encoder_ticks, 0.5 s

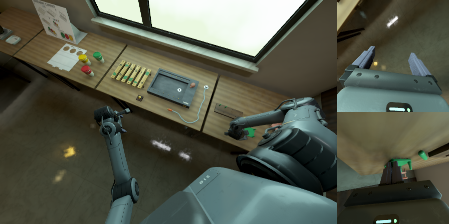R joints -10 68 -67 88 -49 -61 -130, -25 -604 31, -34 -67 -66, 89 -46 1, 7. L joints 18 -4 -16 87 6 -105 84, 520 115 200, 0 -2 -100, -96 28 -1, 94. Torso joints 609. Base. Camera 204 -32 915, 28 -20 -94, -57 -82 0
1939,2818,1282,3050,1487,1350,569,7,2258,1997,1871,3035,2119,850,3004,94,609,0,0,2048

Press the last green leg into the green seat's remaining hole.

1940,2825,1282,3054,1489,1359,568,20,2258,1997,1871,3036,2119,849,3004,94,609,0,0,2048
